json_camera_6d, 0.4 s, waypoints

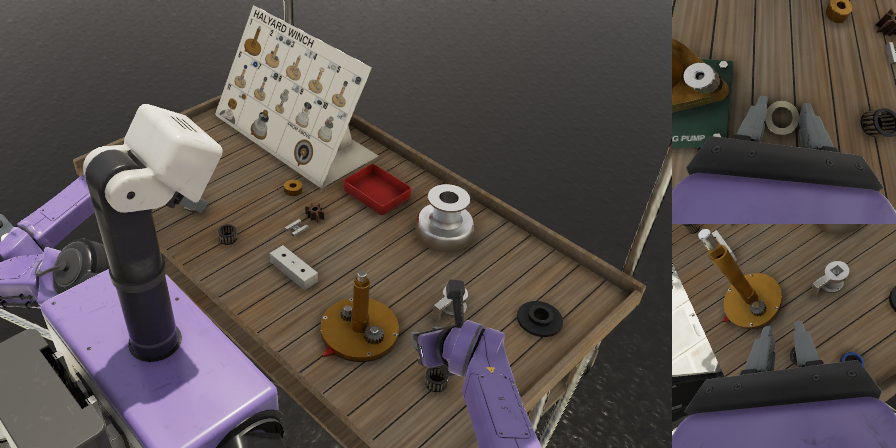R 156 194 1235, -21 6 98, 96 -18 22, 30. L -320 -57 1646, 58 28 77, 55 56 -62, 46. Base. Camera 1070, 1 -75 -66
{"right": {"position": [0.156, 0.194, 1.235], "rotation": [-0.190, -0.982, 0.014, 0.959, -0.182, 0.218], "gripper": 0.030}, "left": {"position": [-0.320, -0.057, 1.646], "rotation": [0.599, -0.783, -0.166, 0.554, 0.556, -0.620], "gripper": 0.046}, "base": [0.000, 0.000, 0.000]}

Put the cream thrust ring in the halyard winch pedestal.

{"right": {"position": [0.156, 0.194, 1.236], "rotation": [-0.189, -0.982, 0.015, 0.959, -0.182, 0.218], "gripper": 0.030}, "left": {"position": [-0.289, -0.075, 1.607], "rotation": [0.618, -0.764, -0.187, 0.514, 0.572, -0.639], "gripper": 0.036}, "base": [0.000, 0.000, 0.000]}
